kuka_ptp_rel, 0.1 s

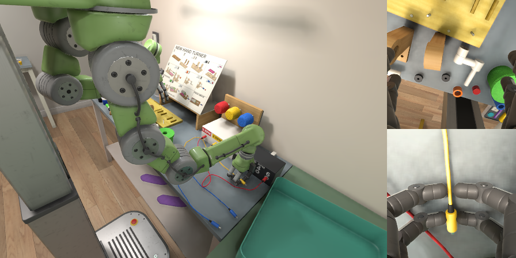R joints 14 5 20 76 135 126 130, 497 -300 -3, 0 0 -100, 99 -14 0, 5, tips 18 -11 130, 18 10 130, -18 12 131, -18 -13 131. L joints 16 -25 88 55 108 162 -158, 447 303 187, 0 0 -100, 34 -94 0, 126, tips 18 74 147, 18 -74 147, -18 -74 147, -18 74 147. Torso joints 741. Base. Camera -60 -540 635, 59 58 -56, 74 -67 7

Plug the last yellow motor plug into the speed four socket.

R: GRIP(0.3)
R: SET_thumb({thumb_x 0.0, thumb_y 1.1, thumb_z 0.0})
R: SET_index({index_x 0.0, index_y -1.5, index_z 0.0})
